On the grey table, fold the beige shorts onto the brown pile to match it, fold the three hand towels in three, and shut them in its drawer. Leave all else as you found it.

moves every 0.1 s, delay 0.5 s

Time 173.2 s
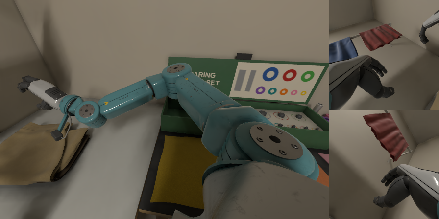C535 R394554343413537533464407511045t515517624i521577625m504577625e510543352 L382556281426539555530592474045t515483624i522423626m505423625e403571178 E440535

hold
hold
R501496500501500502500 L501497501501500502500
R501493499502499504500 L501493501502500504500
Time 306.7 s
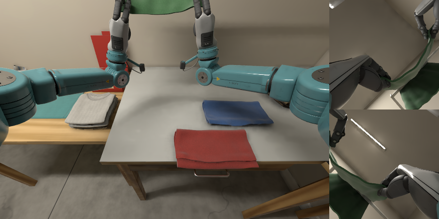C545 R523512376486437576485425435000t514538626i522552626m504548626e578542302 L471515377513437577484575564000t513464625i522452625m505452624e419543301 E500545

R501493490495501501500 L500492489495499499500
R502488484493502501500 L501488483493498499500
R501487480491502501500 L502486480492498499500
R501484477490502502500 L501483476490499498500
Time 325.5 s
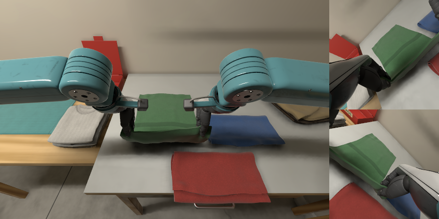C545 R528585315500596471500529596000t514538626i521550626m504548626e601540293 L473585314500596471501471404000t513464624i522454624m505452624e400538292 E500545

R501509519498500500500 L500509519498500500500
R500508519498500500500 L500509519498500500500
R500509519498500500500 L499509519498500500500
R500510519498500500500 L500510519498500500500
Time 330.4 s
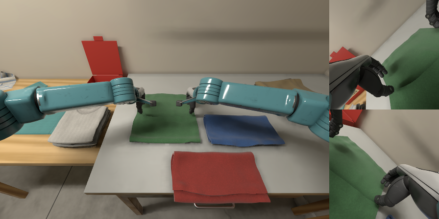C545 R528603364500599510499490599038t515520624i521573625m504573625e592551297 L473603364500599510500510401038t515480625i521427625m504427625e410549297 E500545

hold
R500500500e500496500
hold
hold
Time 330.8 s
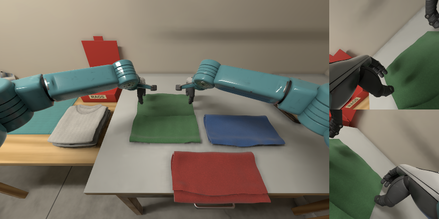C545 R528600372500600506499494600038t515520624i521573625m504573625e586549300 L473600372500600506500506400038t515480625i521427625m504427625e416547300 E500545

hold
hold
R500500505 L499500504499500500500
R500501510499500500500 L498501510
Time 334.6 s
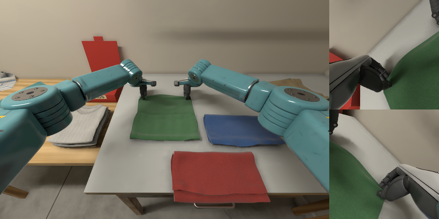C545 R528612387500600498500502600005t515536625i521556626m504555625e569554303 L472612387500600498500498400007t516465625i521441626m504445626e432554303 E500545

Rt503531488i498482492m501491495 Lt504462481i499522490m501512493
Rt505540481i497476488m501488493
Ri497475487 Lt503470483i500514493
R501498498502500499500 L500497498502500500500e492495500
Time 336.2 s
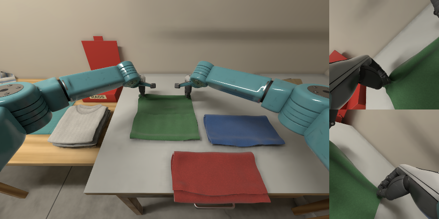C545 R528606384500599511500489599000t516536625i521550626m508551626e579551301 L472606384500599511500511401000t517458624i518450623m507449625e422551301 E500545

R500496497501500500500 L500496498501500500500
R500492494503500500500 L500492495503500500500
R500488491504500500500 L499488492504500500500
R500487488505500500500 L500487490505500500500
R500485485506500500500m497487492 L500485487506500500500
R500484482507500500500 L500484484507500500500e483492495
R500484481508500500500 L500485483508500500500
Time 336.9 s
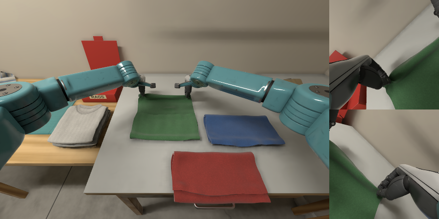C545 R528603383500599514500486599000t516536625i521550626m508551626e581551301 L472603383500599514500514401000t517458624i518450623m507449625e420550301 E500545

R500487480508500500500t504538481 L500487481508500500500
R500489478507500500500 L500489479507499500500
R500490476507500500500e514498493 L500489477507499500500
R500490475508500500500e514498493 L500490475508500500500
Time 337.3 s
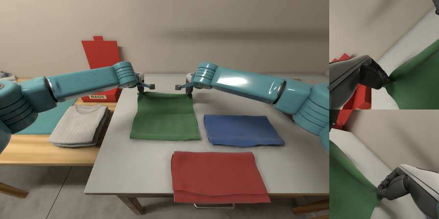C545 R528596376500597523500477597000t516536625i521550626m503549625e588549299 L471596377500597524500524403000t517458624i518450623m507449625e413548299 E500545

R500491474508500500500e512500494 L500492474508500500500
R500495474508500500500 L499495475508500501500
R500497475508500500500 L499498475507500501500
R500502475507500500500 L500501475507500500500e493504495
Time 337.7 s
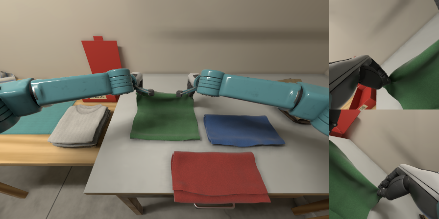C545 R528592368500594533500467594000t516537625i521550626m502548624e595549296 L471592370500594533501533406000t517458624i518450623m507449625e407547296 E500545

R500506476506501499500 L500505475506500500500
R500511477505501499500 L500510476506500500500
R500513477506500500500 L500514477506500500500
R500514477506500500500e502512496 L500515477506500500500
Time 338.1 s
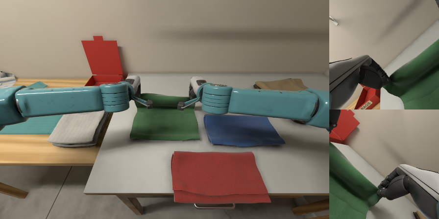C545 R528588357499589545500455589000t516537625i521551626m502548624e599550293 L471589359500589545500545411000t517458624i518450623m507449625e401549293 E500545

R500515477506500500500e500512497 L500515477506500500500
R500515477505500500500 L500514478505500500500
R500515478504500500500 L500514479504500500500e502512498
R500513481504500499500 L501514481504500500500e503511499
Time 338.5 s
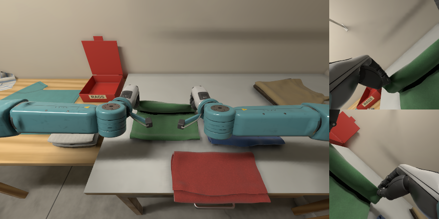C545 R528592347500585553500447585000t516537625i521551626m502548624e601556291 L471592349500585553500553415000t517458624i518450623m507449625e399553291 E500545

R500513483504500499500 L500513483503500501500
R500512486503500500500 L500512486503500501500
R500510489502500500500 L500510489
R500508492502500500500 L500508491502500500500
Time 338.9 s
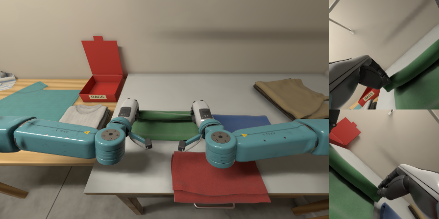C545 R528599337500580560500440580000t516537625i521551626m502548624e601561289 L471599338500580560500560420000t517458624i518450623m507449625e399559289 E500545

R500506494 L500506493
R500503497
hold
hold
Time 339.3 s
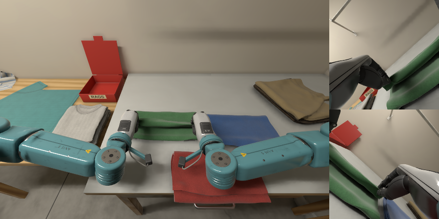C545 R528603332500577563500437577000t516537625i521551626m502548624e600566288 L471603333500577563500563423000t517458624i518450623m507449625e400564288 E500545

hold
R499500499498500500500 L502500500498500500500t502469483
R498499498496500500500t502525489i498486494m502498498 L504500500496500500500t501481491i502506497m497504497
R498499500496500500500t500499498i500508500m501516501 L503499501496500500500t499505499i502488502m497487500
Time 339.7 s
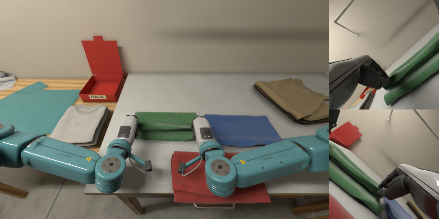C545 R528604330500577564500436577000t516537625i521551626m502548624e600568287 L472604331500577564500564423000t517458624i518450623m507449625e401566288 E500545

R499498501495500500500t499481500i500522500m500522501e499493503 L501498502495500500500t498521501i501481503m499480501
R499498502493500500500t500477500i502525499m501525501 L500497502492500500500t498526501i501477502m499478500
R500497501490500500500t500479500i501521499m501517500 L500497502490500500500t499523501m499484500
R501498501489500500500t500491499i500509499 L500498502489500500500t500511500e498488502
R500498501489500500500t500499500i500502500 L500498503489500500500m500497500
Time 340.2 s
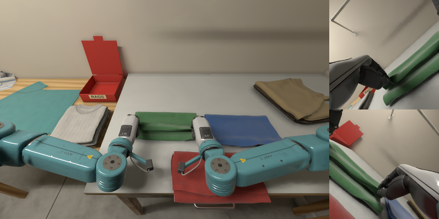C545 R528604330500580560500440580003t515537624i520555626m503555625e600567288 L473604331500580560500560420000t517458623i520444624m505443625e401565288 E500545

R500498502489500500500 L500498503489500500500
R500498502488500500500 L499499503489500500500
R500498502489500500500 L499499503489500500500t500499500
R500499501489500500500 L500499503489500500500
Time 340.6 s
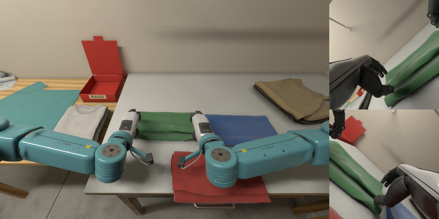C545 R528604330500588548500452588046t515516624i521577625m504577625e601564289 L473604332500588548500548412044t515483624i521424625m504424625e400562289 E500545

R500500501489500500500 L500499503489500500500
R500501502488500500500e500490503 L500500503488500500500
R500501503487500500500 L500502504487500500500
R500501504487500500500 L500502505487500500500
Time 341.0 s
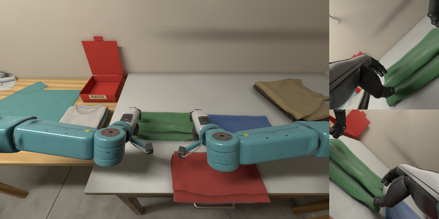C545 R528604330500594533500467594045t515517625i521577625m504577625e601561289 L472604333500595533500533405045t515483624i521424625m504423625e399558290 E500545

R500502504487500500500 L500502503487500500500e503491504
R500503502486500500500 L500502502486500500500
R500503501486500500500 L500503501486500500500
R500502501487500500500 L500503501487500500500
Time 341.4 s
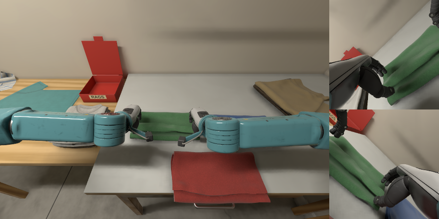C545 R528604330500599515500485599045t515517625i521577625m504577625e601557290 L472605334500599515500515401044t515483624i521424625m504423625e400555291 E500545

R500502501492500500500 L500502501492500500500
L500500500
hold
hold
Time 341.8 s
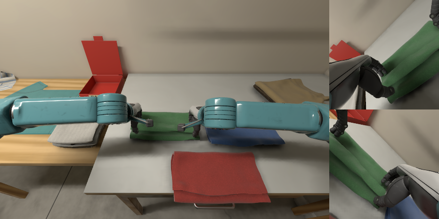C545 R528605330500600497500503600045t515517625i521577625m504577625e600555292 L472605333500600497500497400044t515483624i521424625m504423625e401552292 E500545

R499500501496500500500 L501499505496500500500
R498499502493500500500 L502498508493500500500
R499500503493500500500 L502500506493500500500
R500502502495500500500 L501503502495500500500
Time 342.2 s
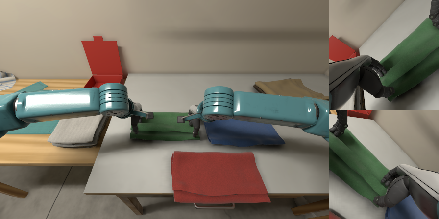C545 R528606330500599490500510599045t515517625i521577625m504577625e599555292 L473606333500599490500490401044t515483624i521424625m504423625e402552293 E500545

R500503501496500500500 L500504501497500500500
R500503500497500500500 L500504500497500500500
R500501496e501497500 L500502496
R500500492 L500500491
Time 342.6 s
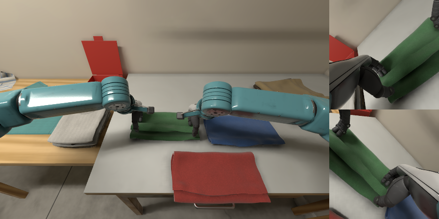C545 R527606331501598481500519598045t515517625i521577625m504577625e598554293 L473605335500598481500481402044t515483624i521424625m504423625e404551294 E500545

R500499490 L499500488
R500499490 L499500488
R500498491 L500499488
R500498490501500500500 L500497488501500500500e497496499
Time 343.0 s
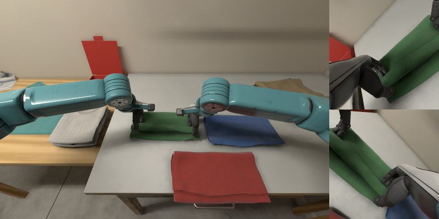C545 R527607329500597478500522597045t515517625i521577625m504577625e597554293 L473607334500597478500478403044t515483624i521424625m504423625e404552294 E500545

R500497490 L500497488502500500500
R500497490501500500500 L500497488
R500497490502500500500 L500497488501500500500
R500498490502500500500 L500497488501500500500
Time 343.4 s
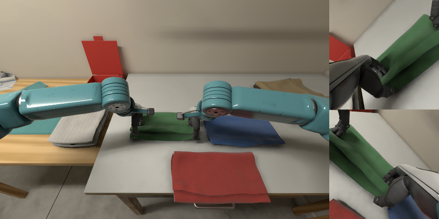C545 R527606326500598478500522598045t515517625i521577625m504577625e598554293 L473606329500598478500478402044t515483624i521424625m504423625e403552293 E500545

R500498490502500500500 L500498488502500500500
R500499489502500500500 L500499488502500500500
R500500489502500500500 L500499488502500500500
R500500490502500500500 L500499488502500500500
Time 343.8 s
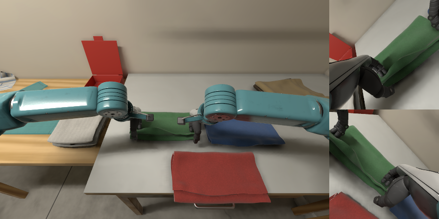C545 R527605321500598481500519598045t515517625i521577625m504577625e600554292 L473605324500598481500481402044t515483624i521424625m504423625e401551292 E500545

R500499490502500500500 L500499487502500500500
R500498489502500500500 L500498488503500500500
R500491491504500500500e500494501 L500491490504500500500
R500484492506500500500e500490502 L500484491506500500500
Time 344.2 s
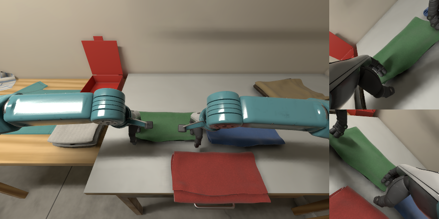C545 R527604317500599484500516599045t515517625i521577625m504577625e601554291 L473604319500599483500483401044t515483624i521424625m504423625e400551292 E500545

R500480493507500500500 L500480492507500500500
R500480494506500500500 L500481493506500500500e502488502
R500488497 L500488496
R500496499501500499500 L500496498501500501500
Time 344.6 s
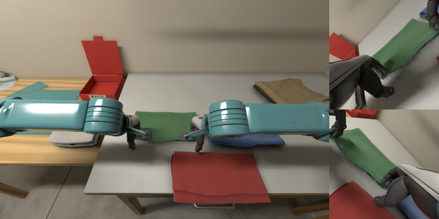C545 R527601313500599489500511599045t515517625i521577625m504577625e601553291 L473601314500599489500489401044t515483624i521424625m504423625e399551291 E500545

hold
hold
E501500
E514500
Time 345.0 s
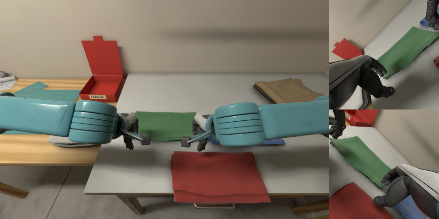C545 R527595311500600496500504600045t515517625i521577625m504577625e601550292 L473595312500600497500497400044t515483624i521424625m504423625e399547292 E500545

E538500
E568500
E598500
E624500
E642500
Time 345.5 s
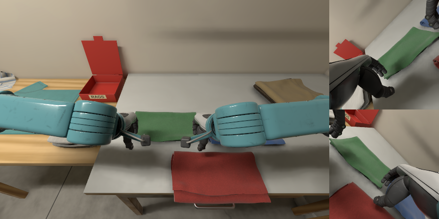C545 R529595310500600497501503600045t515517625i521577625m504577625e601550291 L474595312500600497499497400044t515483624i521424625m504423625e401547293 E501545

E653500
E655500
E648500
E632500
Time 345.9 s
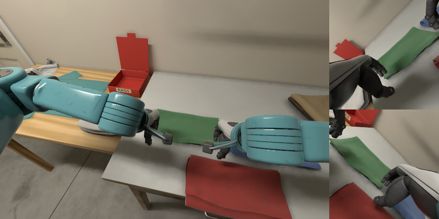C545 R551595298499600497531503595045t515517625i521577625m504577625e615550257 L500595316499600497469497405044t515483624i521424625m504423625e424547320 E518545

E608500
E578500
E546500
hold
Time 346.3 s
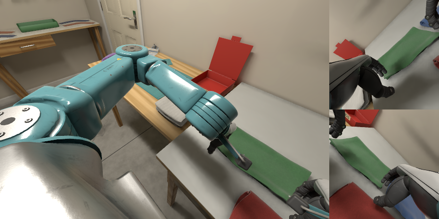C545 R583595245497600498588503548045t515517625i521577625m504577625e602550172 L558595293497600499412497452044t515483624i521424625m504423625e506547348 E562545

hold
hold
hold
hold
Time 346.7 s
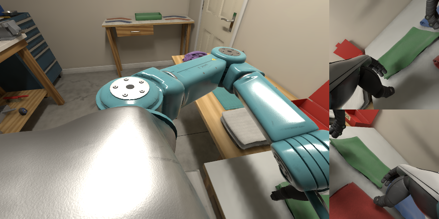C545 R582595211497600499599503510045t515517625i521577625m504577625e571550137 L578595266497600500401497490044t515483624i521424625m504423625e551547337 E584545

hold
E498500
E486501
E463503
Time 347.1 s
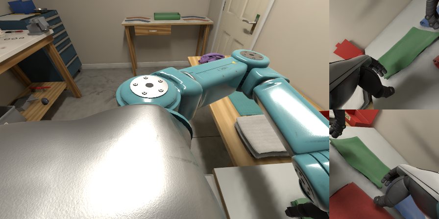C545 R582595209497600499600503507045t515517625i521577625m504577625e568550135 L579595263497600500400497493044t515483624i521424625m504423625e554547335 E586545

E434505
E404508
E379510
E359511
E347512
E342512
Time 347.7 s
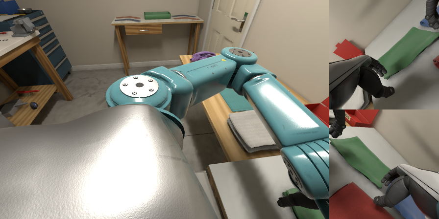C546 R584595221497600499598503521045t515517625i521577625m504577625e581550145 L574595274497600500402497479044t515483624i521424625m504423625e539547342 E578546

E346512
E359511
E379509
E405507
